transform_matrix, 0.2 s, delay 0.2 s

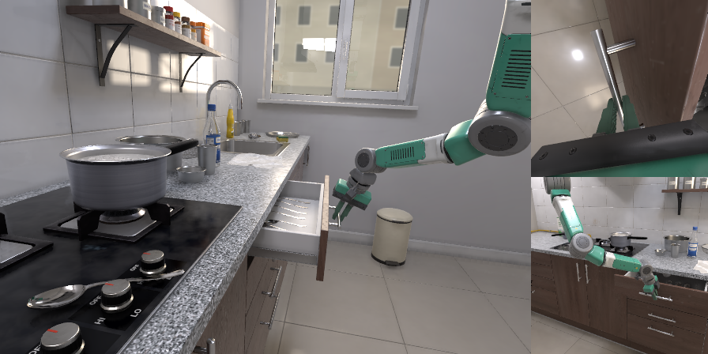R 486 177 31, 22 33 -92, 1 94 35, 12. Camera -497 257 395, 96 17 -24, 18 -98 5
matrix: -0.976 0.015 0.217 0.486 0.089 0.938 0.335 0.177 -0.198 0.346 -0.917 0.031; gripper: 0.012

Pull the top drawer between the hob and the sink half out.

matrix: -0.977 0.016 0.212 0.485 0.086 0.942 0.324 0.132 -0.195 0.335 -0.922 0.030; gripper: 0.000
